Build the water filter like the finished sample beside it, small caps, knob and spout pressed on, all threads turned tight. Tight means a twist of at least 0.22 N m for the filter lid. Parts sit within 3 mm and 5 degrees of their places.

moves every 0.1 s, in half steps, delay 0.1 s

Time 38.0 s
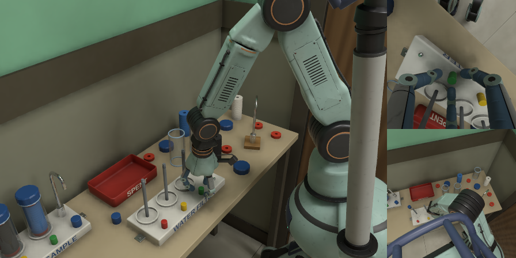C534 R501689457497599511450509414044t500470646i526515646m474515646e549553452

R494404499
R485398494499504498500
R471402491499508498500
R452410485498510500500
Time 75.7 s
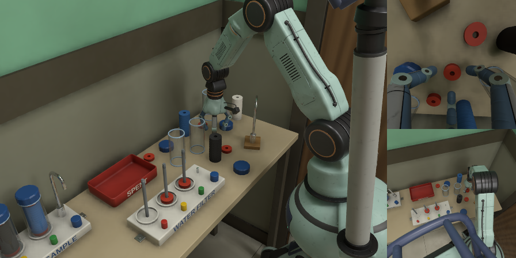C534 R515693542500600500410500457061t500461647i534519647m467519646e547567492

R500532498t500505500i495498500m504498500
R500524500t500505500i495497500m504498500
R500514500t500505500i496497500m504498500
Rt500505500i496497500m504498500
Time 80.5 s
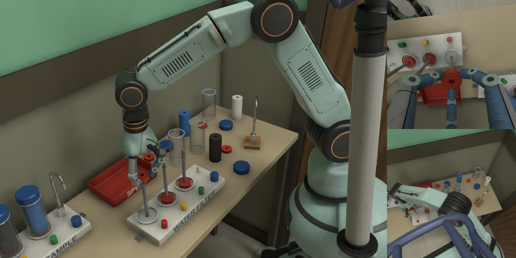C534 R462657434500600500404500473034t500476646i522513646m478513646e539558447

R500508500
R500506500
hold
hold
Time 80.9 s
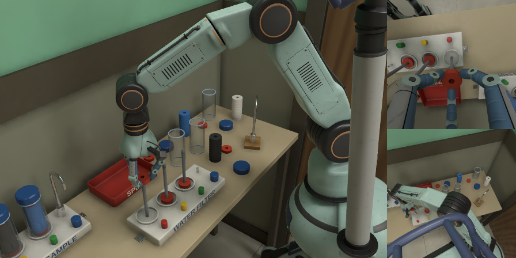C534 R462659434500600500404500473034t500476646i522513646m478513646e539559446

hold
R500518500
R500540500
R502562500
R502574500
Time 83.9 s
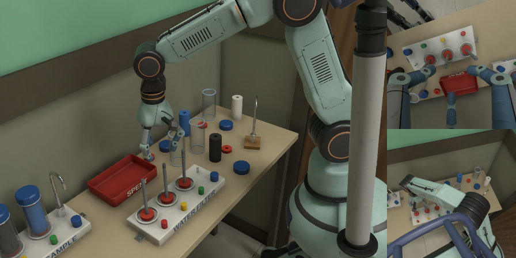C534 R473644450500600499400500493065t500459646i535521646m465520646e554551452

R561488590500534500500
R563498591500532498500
R563508593502532499500
R563516593502534499500
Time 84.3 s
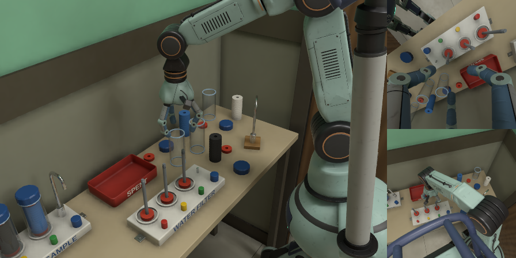C534 R487641469499600499402500518065t500459646i535521646m465520646e566547454

R563524591502534499500
R560534588502532499500
R558542585500530498500
R555552581500528498500
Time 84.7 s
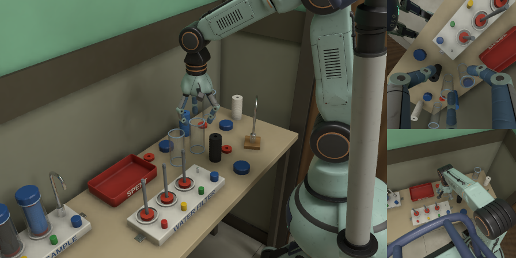C534 R500646489499600499409500542065t500459646i535521646m465520646e571546455

R552562576502528500500
R545574564502524500500
R536582549502518499500
R519574531502510499500
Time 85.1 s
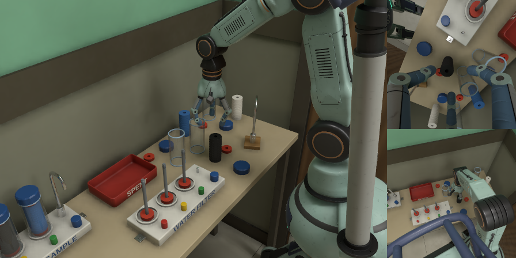C534 R511659505499600499420500560065t500459646i535521646m465520646e567547460

R509556514
R503530503502502500500
hold
R500500500
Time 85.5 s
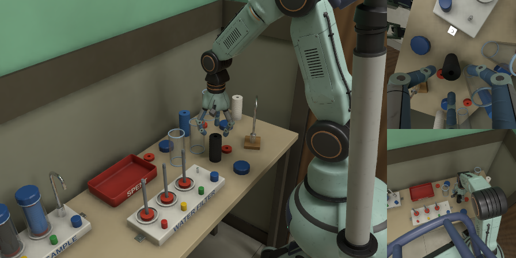C534 R514671509500600499423500564065t500459646i535521646m465520646e561550466

hold
R500504500t500505500i496498500m504498500
R500522498
R500540498500500498500t500505500i496498500m504498500
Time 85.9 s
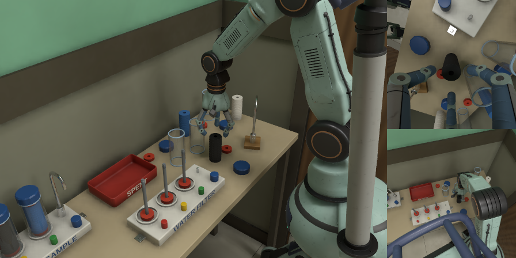C534 R514671509499600500423500564064t500460646i535520646m465520646e561550466

R500542498t500505500i496497500m504498500
R500538500t500505500i496497500m504498500
R500522500t500505500m504498500
Rt500505500i496498500m504498500
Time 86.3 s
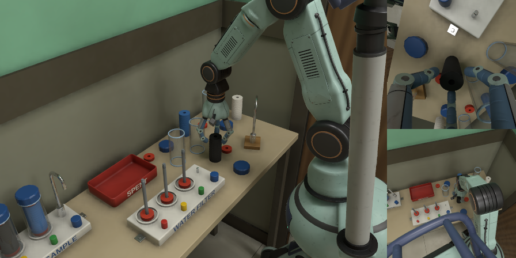C534 R514680509500600500423500564052t500467646i530517646m470517646e556553469

Rt500505500i496498500m504497500
Rt500505500i496498500m504497500
Rt500505500i496498500m504497500
Rt500505500i496498500m504498500
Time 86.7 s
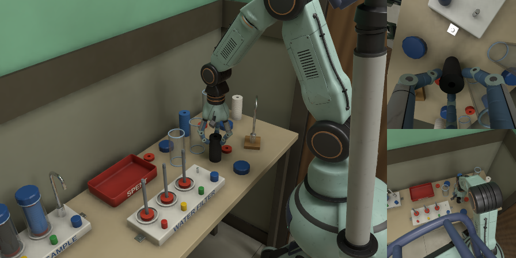C534 R514681509500600500423500564042t500472647i526515646m475515646e556553470

R500496500t500501500i500499500m501500500
R500476500t500505498i494496498m507496498
R498450500t500510496i488492495m513492495
R496424493t500513494i483490492m517490492
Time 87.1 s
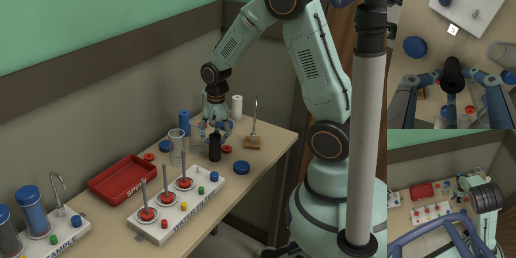C534 R514679509500600500423500564039t500474647i525514647m476514647e557552469

R491408486
R483404476
R475408466m515492493
R466414453
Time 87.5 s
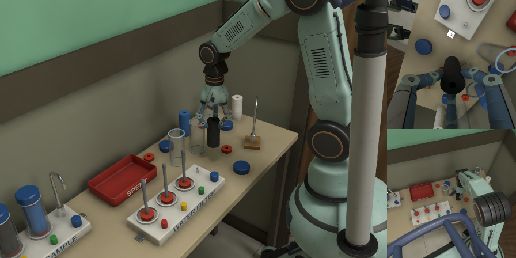C534 R513660506500600500423500564036t500476646i524514646m478513646e566548460

R462422444
R457430437
R452440431
R448450424
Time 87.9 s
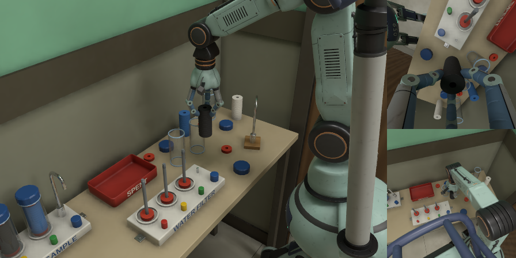C534 R505643494500600501423500564036t500476646i524514646m478513646e573545454

R446458422
R445466418
R443472417
R442482415
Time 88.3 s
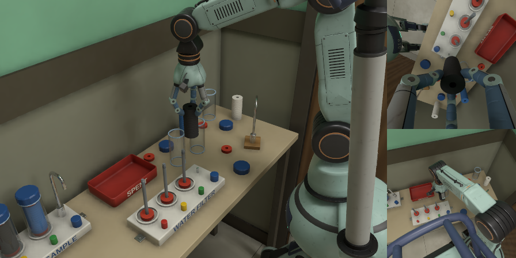C534 R492632475501600501423500564036t500476646i524514646m478513646e571546454

R442492415498500501500
R443502417
R448514422
R462526444
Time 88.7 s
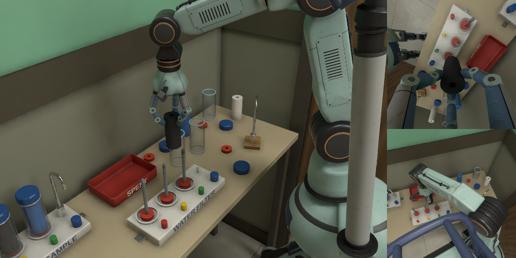C534 R481631459500600500423500564036t500476646i524514646m478513646e564547453

R479530468
R491520486
hold
hold
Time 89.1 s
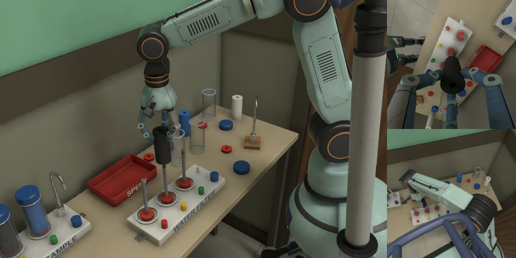C534 R475636450501600500423500564036t500476646i524514646m478513646e558549452

hold
R502506500501500502500
R502510500503500503500
R502512499
